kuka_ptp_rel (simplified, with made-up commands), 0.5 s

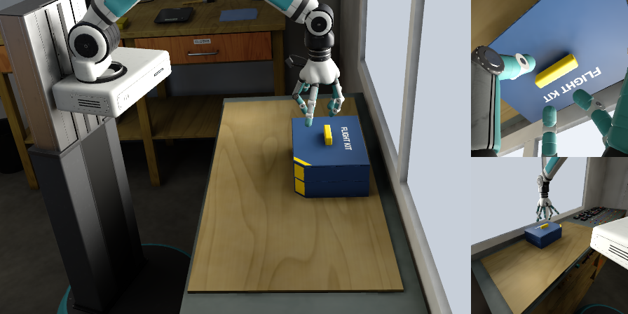R joints -14 42 84 0 54 -5, 663 146 1010, 0 -1 -100, 95 32 0, 60, tips 0 -38 147, 112 -36 129, 22 30 147, -22 30 146, -113 -37 129. Torso joints 761. Base. Camera 1029 -1208 1708, -37 78 -52, 92 38 -8

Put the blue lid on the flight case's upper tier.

PTP_REL {A1 -0.23, A2 -12.50, A3 16.21, A4 -0.02, A5 -3.66, A6 0.26}
GRIP(90.0)
SET_thumb({thumb_x 0.0, thumb_y -9.9, thumb_z 0.1})
SET_middle({middle_x 5.7, middle_y 8.7, middle_z 0.1})
SET_ring({ring_x -6.2, ring_y 8.7, ring_z 0.1})
